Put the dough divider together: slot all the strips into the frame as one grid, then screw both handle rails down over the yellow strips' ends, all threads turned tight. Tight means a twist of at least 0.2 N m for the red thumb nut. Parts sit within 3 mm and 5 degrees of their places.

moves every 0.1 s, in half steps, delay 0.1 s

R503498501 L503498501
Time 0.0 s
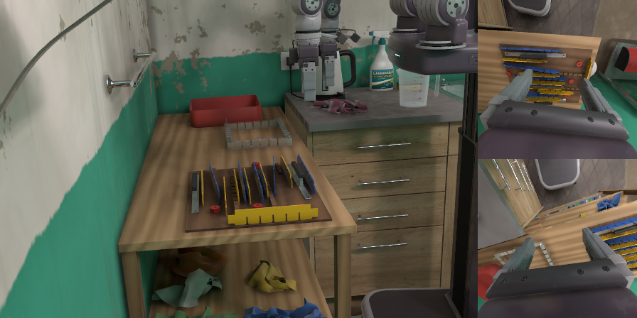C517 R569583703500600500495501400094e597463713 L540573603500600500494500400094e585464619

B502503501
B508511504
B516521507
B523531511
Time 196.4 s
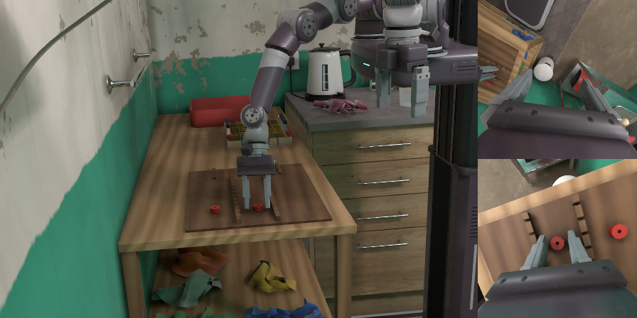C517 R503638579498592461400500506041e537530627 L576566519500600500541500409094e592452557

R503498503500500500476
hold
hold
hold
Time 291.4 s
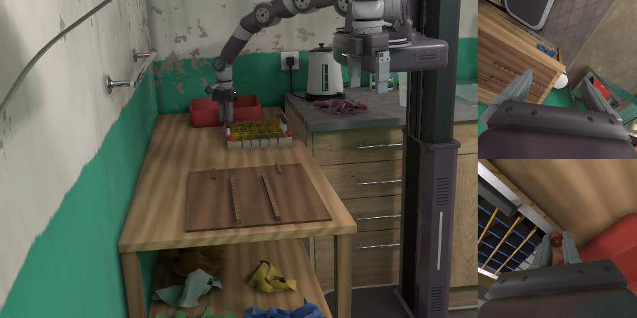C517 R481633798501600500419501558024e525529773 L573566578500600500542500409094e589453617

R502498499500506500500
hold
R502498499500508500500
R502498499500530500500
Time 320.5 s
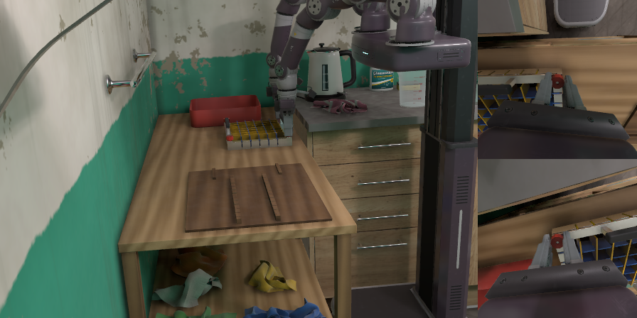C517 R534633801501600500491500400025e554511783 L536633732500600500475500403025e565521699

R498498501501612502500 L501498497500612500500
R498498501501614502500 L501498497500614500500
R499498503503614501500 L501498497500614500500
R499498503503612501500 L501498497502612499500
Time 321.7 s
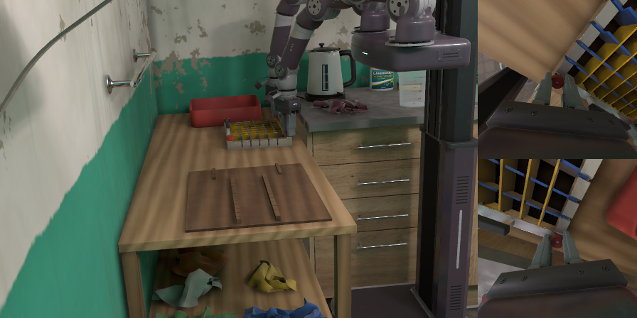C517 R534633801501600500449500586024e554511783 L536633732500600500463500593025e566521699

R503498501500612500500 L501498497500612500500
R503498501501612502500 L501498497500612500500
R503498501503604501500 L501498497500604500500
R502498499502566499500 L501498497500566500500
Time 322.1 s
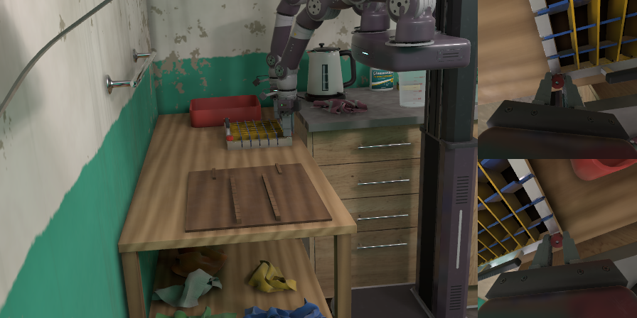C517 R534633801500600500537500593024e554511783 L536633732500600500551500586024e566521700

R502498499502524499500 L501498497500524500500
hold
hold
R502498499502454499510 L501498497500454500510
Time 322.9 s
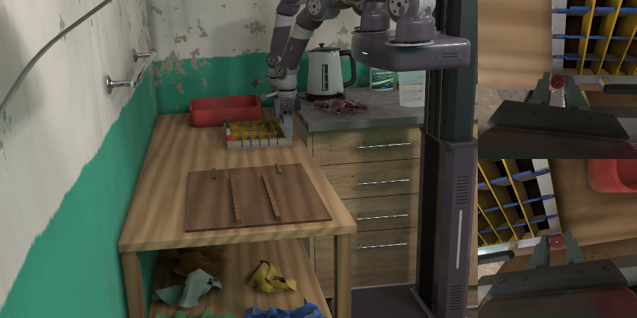C517 R534633801501600500473500596032e554511783 L536633732500600500489500599031e566521699

R503498497500390500500 L501498497500388500500
R502498499500388500500 L501498497498388501500
R502498499500388500500 L501498497498388501500
R502498499499388498500 L504498499501388502500
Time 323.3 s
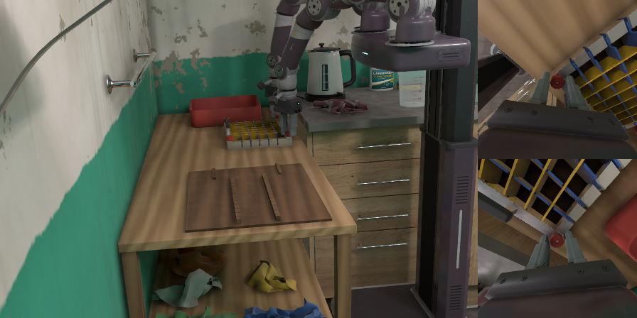C517 R534633801500600500410500544032e554511783 L536633732500600500419500558031e565521699

R501498497499388498500 L504498499501388502500
R501496497500390500500 L502498499500390500500
R501496497500390500500 L501498497500388500500
R502498499500388500500 L501498497500388500500
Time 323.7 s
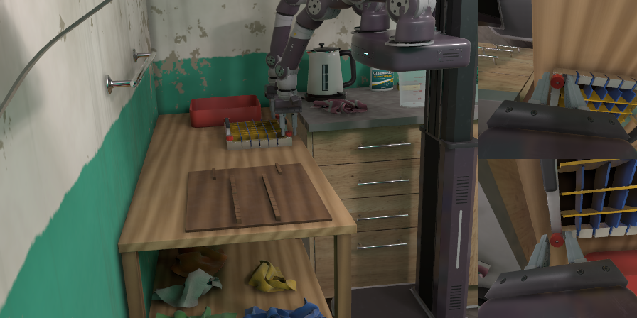C517 R534633801501600501407501464032e554511783 L536633732500600500402500479031e566521699

R502498499500386500500 L503498497500388500500
R504498499500388500500 L504498499500388500500
R503498497500388500500 L502496499500388500500
R501498497500388500500 L501498497500388500500
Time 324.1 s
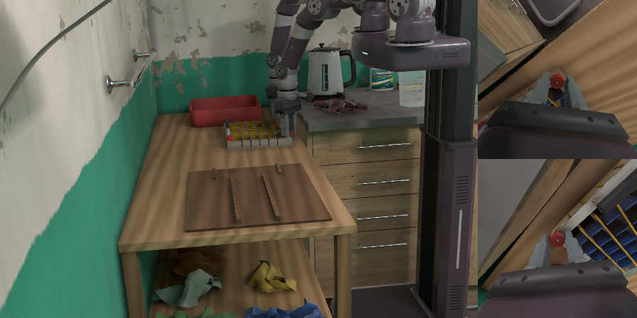C517 R534633801500600501455501411032e554511783 L536633732500600500441500419031e566520699

R501496497499388498500 L501498497500388500500
R501496497499388498500 L502498499500388500500
R502498499500388500500 L502498499500388500500
R504498499500388500500 L503498497500388500500
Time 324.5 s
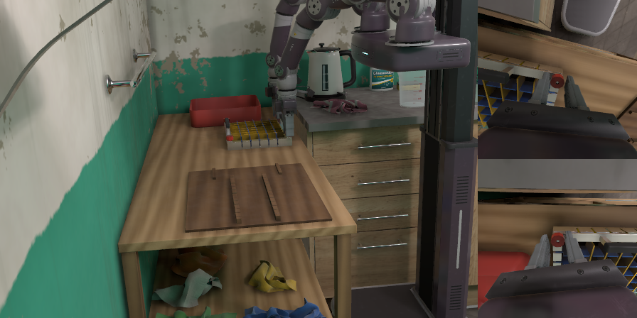C517 R533633801501600500536500407032e554511783 L536633732500600500521500402031e565521699

R504498499500388500500 L503498497500388500500
R501496497500388500500 L502498499501388502500
R501498497500388500500 L502498499499388503500
R502498499500388500500 L501498497500388500500
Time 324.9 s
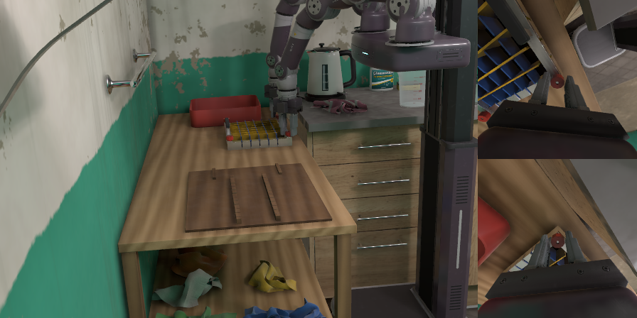C517 R534633801501600500597499474032e554511783 L536633732500600500591500459031e566520699

R502498499500388500500 L501498497500386500500
R501496497500388500500 L502498499500388500500
R503496497500404500480 L504498499500404500481
R504498499500476500500 L503498497500476500500
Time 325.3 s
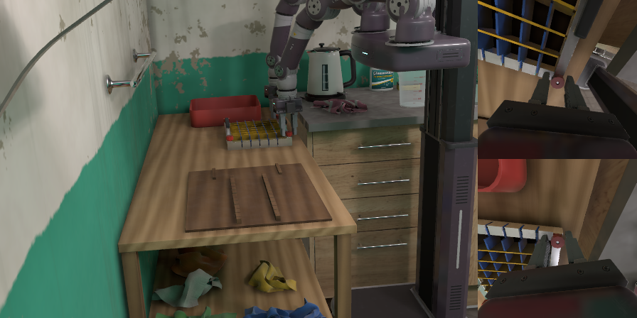C517 R534633801501600501586499551028e553511783 L536633732500600500593499537025e565521699

R502498499501558502500 L501498497501558502500
R502498499501598502500 L501498497501598502500
R502498499500606500500 L501498497500606500500
R502498499500604500500 L501498497500606500500
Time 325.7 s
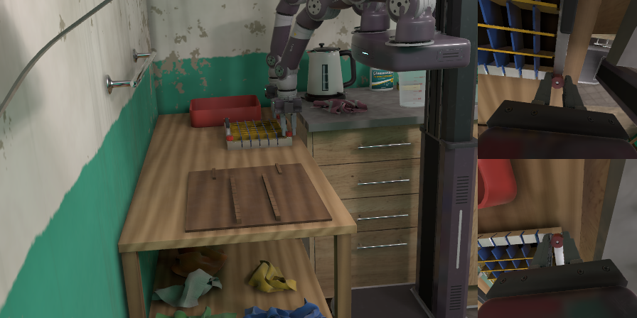C517 R534633801501600500600499506025e554511783 L536633732500600500600500490025e565521699

R502498499501604502500 L501498497500604500500
R500498500501604502500 L501498497500602500500
R500498500503604501500 L501498497500604500500
R500498500503604501500 L501498497500606500500
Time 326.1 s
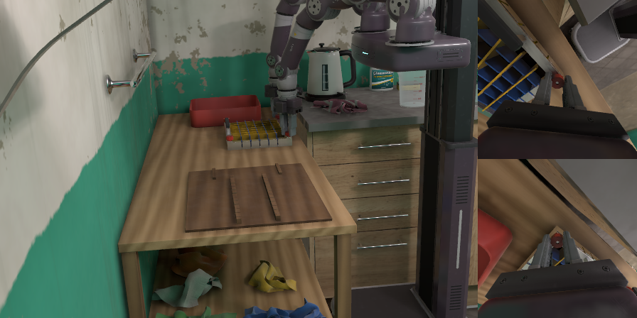C517 R534633801501600500576499434025e554511783 L536633732500600500565500424025e566521699

R500498500501604502500 L501498497500604500500
R500498500501604502500 L501498497500604500500
R500498500501604502500 L501498497500604500500
R500498500503604501500 L501498497500604500500
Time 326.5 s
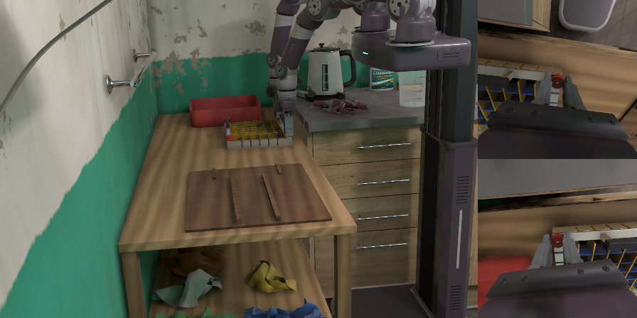C517 R534633801501600500498500400025e554511783 L536633732500600500482500402025e566521700

R500498500503604501500 L501498497500604500500
R500498500503604501500 L501498497500604500500
R500498500503604501500 L501498497499604498500
R501498502503602501500 L501498497499602498500
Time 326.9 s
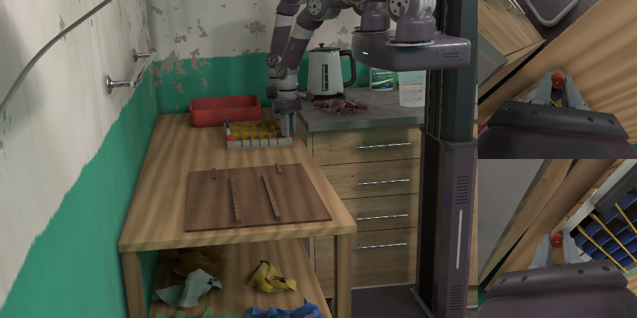C517 R534633801501600500436501423025e554511783 L536633732499600500424500435025e566521700

R501498502503604501500 L501498497502604499500
R501498502503606501500 L501498497502606499500
R501498502503604501500 L501498497500604500500
R501498502500604500500 L501498497500604500500
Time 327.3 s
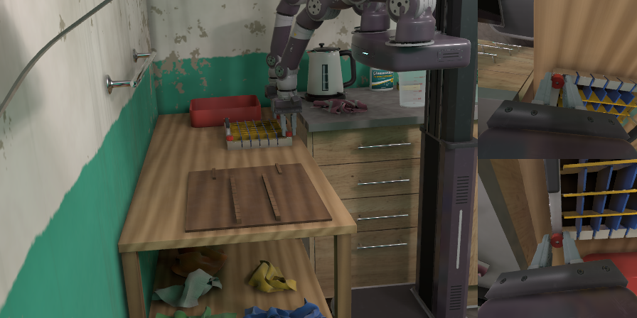C517 R534633801501600500400501499025e554511783 L536633732500600500401500515026e565521699

R502498499500606500500 L502498499500606500500
R501498497502606499500 L501498497500606500500
R499498498503596501500 L501498497500598500500
R499498498501562502500 L501498497500562500500
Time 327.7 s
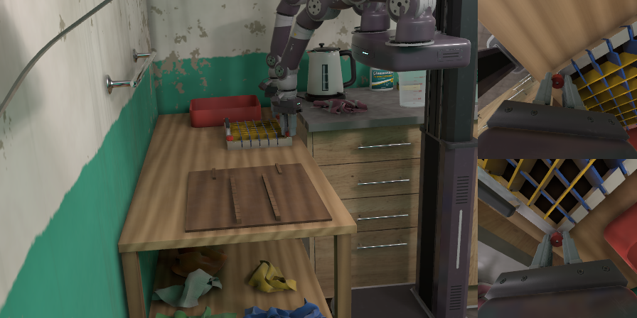C517 R534633801501600500426501567024e554511783 L536633732500600500438500578024e565521699

L504498499500526500500
hold
L504498499
R500498500500508500500
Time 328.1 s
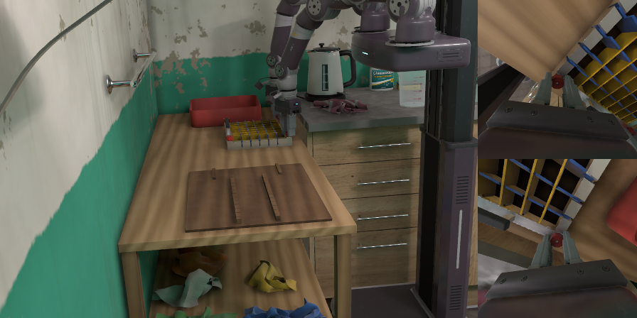C517 R534633801501600500433500575024e554511783 L536633732500600500447500585024e566521699

R500498500500530500500
R500498500503548501500
R500498500503536501500
R500498500501514502500
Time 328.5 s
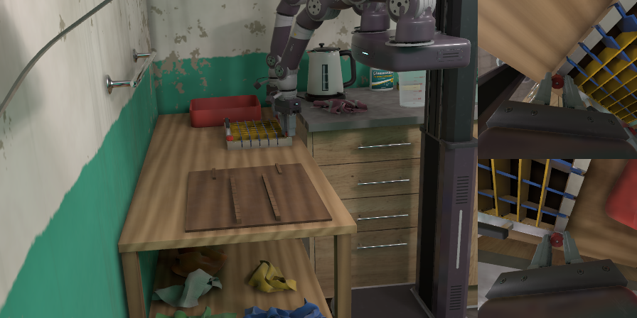C517 R534633801501600501452500588025e554511783 L536633732500600500447500585024e566521699

hold
hold
R500498500500530500500 L504498499500540500500
R500498500500556500500 L504498499500578500500
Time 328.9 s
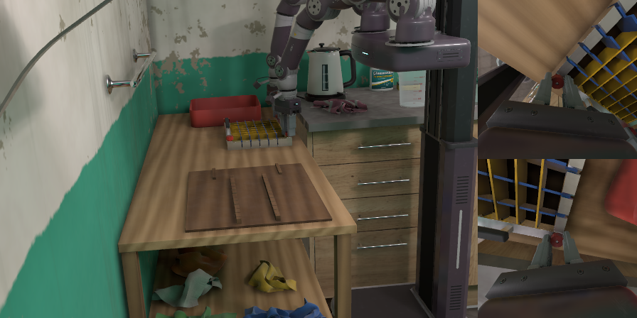C517 R534633801501600500461501592026e554511783 L536633732500600500457500590026e566521700

R500498500503566501500 L503498497500594500500
R500498500503564501500 L501498497499590498500
R498498501501540502500 L501498497499558498500
R498498501501516502500
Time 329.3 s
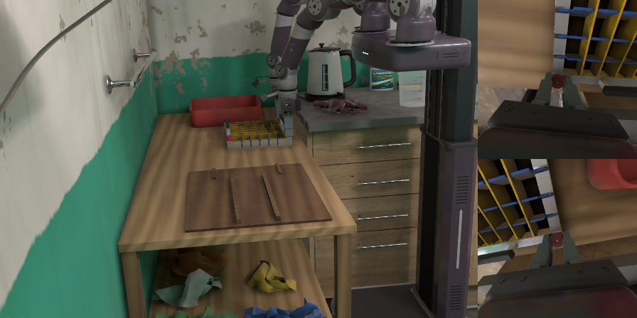C517 R534633801501600500499500600024e554512783 L536633732500600500510500600024e566521700

hold
hold
R498498501501502502510 L503498497500502500510
R498498501503502501508 L503498497500502500508
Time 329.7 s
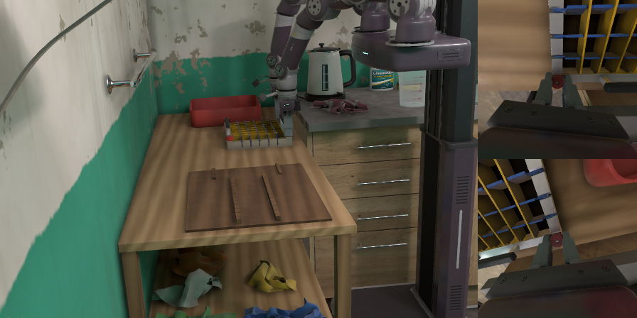C517 R534633801500600500502500600034e554511783 L536633732500600500513500599034e566521699

R503498497500500500500
hold
R503494497500500500500 L502494499
R504484499 L502484499
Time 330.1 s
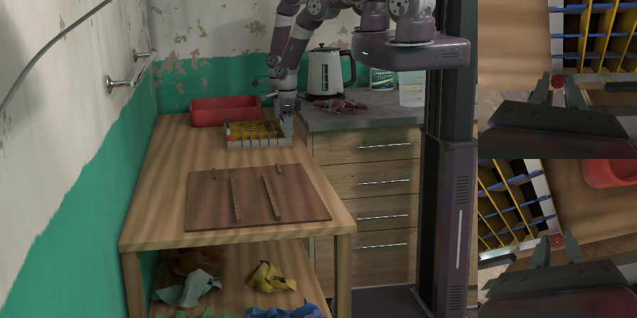C517 R534633801501600500502500600032e554511783 L536633732500600500514500599032e566520699

R502468499 L502468499
R501440497 L501440497
R504414494 L504414492
R511396490 L504400475500498500500
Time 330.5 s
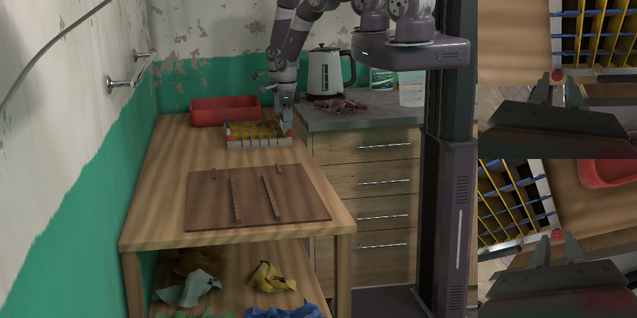C517 R534624801500600500502499600032e555505782 L536624732500600500514500599032e566514699

R523392481 L505402456500496500500
R538398469 L508420427499492498500
R549408459 L509442406499488498500
R552424456 L510458392497488499500
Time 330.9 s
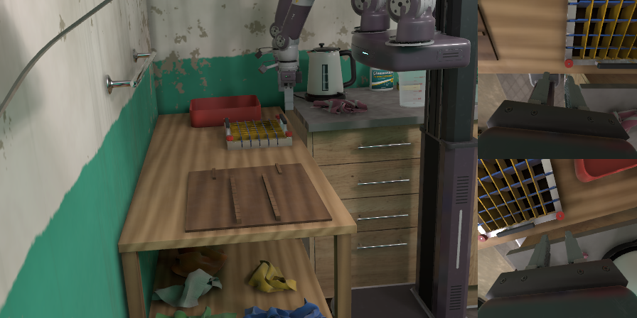C517 R541600795500600501502499600032e564480775 L537604718500600501509499600032e567490689

R547440460 L510466390497488499500
R538458469 L509468388497488499500
R525474480 L509470388498486501500
R511486490 L511470388498486501500
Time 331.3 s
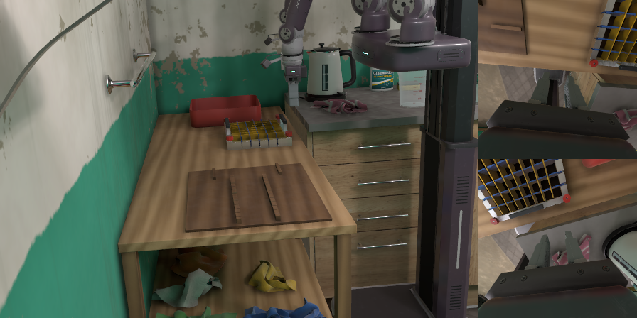C517 R548591789500600501502499600032e570471770 L538598698500600501501499600032e567481679

L511470390499488498500
L509472401499490498500
L508476416497490499500
R504498499 L507484438497492499500
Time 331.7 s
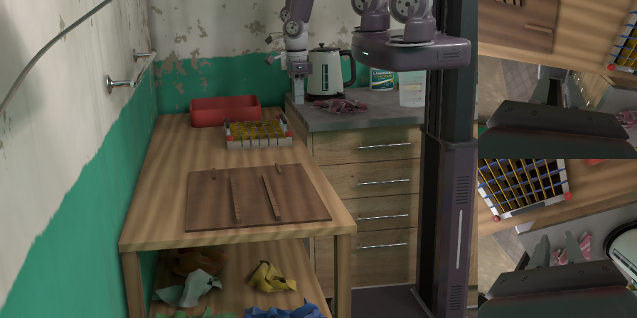C517 R548590789501600500502500600032e571470769 L540592674500600501492499600032e568471663

L507490459
hold
L502498493
hold
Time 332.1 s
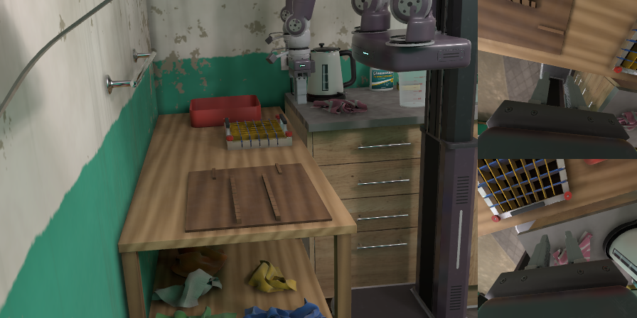C517 R549590789501600500502500600032e571470769 L541591669500600500490500599032e568470659

hold
hold
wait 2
R505496496 L503498497
hold
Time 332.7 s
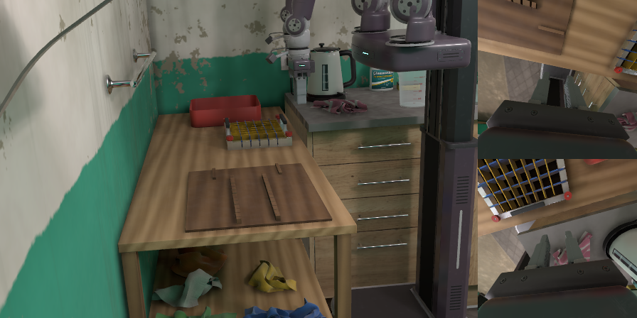C517 R549590789501600500502500600032e571470769 L540591669500600500490500599032e568470660

hold
L504500499
hold
hold
